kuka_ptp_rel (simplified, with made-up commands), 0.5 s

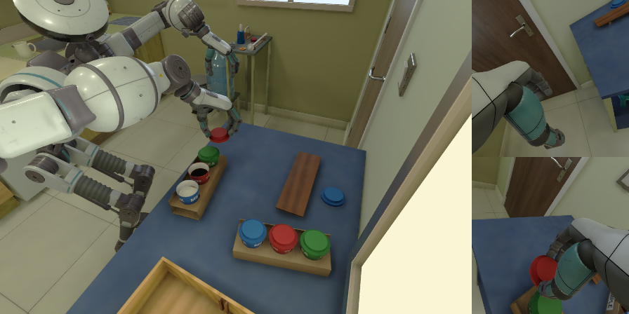R joints -8 120 55 131 78 -57 59, 638 -185 142, 2 1 -100, 96 27 2, 53, tips 21 19 153, 30 91 154, 5 93 154. L joints 147 69 -92 132 77 -77 57, 619 225 166, 0 0 -100, -99 16 0, 80, tips 21 -7 153, 30 -108 155, 6 -108 154. Torso joints 283. Camera 725 -859 631, -4 74 -67, 100 3 -3

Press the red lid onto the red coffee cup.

R: PTP_REL {A1 7.50, A2 -14.12, A3 -3.39, A4 1.83, A5 1.18, A6 -8.71, A7 -6.26}
R: GRIP(37.9)
L: PTP_REL {A1 -0.03, A2 0.03, A3 -0.01, A4 -0.09, A5 0.02, A6 0.06, A7 -0.10}
L: GRIP(80.6)
